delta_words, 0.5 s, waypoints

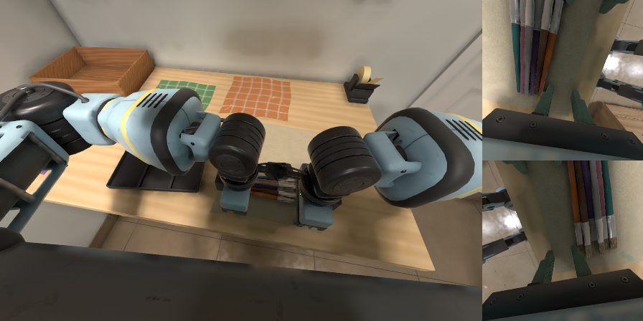R 133 396 130, 0 100 0, 18 0 98, 34. L -3 398 156, 1 100 -2, -18 -2 -98, 34. Base. Head 5 55. Camera 428, 0 82 57, 100 0 0

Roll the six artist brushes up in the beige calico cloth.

R down 12 away 1 tipaway 0 close 2 L down 14 away 4 ccw 1
